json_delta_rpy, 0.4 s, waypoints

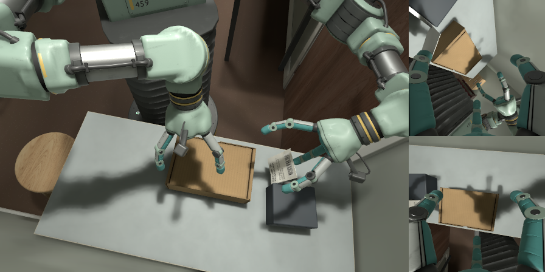R 511 -37 1020, 36 -6 -93, -76 -60 -26, 134, tips 0 -76 147, 64 37 147, -64 37 147. L 591 153 1032, -8 -75 -66, 83 -41 37, 142, tips 0 75 147, 79 -46 142, -65 -37 147. Base. Camera 675 -84 1534, -35 16 -92, 32 95 4

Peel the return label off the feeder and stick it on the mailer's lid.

{"right": {"position": {"x": -14.2, "y": -17.2, "z": 16.6}, "rotation": {"roll": -0.2, "pitch": 0.3, "yaw": -0.1}, "thumb": {"thumb_x": 0.0, "thumb_y": 1.4, "thumb_z": 0.0}, "index": {"index_x": 0.4, "index_y": 0.1, "index_z": -0.1}, "middle": {"middle_x": -0.3, "middle_y": 0.3, "middle_z": -0.1}}, "left": {"position": {"x": -0.5, "y": -0.7, "z": 0.3}, "grip": 0.95, "thumb": {"thumb_x": 0.0, "thumb_y": -0.2, "thumb_z": 0.1}, "index": {"index_x": -13.0, "index_y": 8.1, "index_z": 4.9}, "middle": {"middle_x": 0.4, "middle_y": -0.5, "middle_z": -0.3}}, "base": {"forward": 0.1, "left": 0.0, "turn_left": 0.0}}
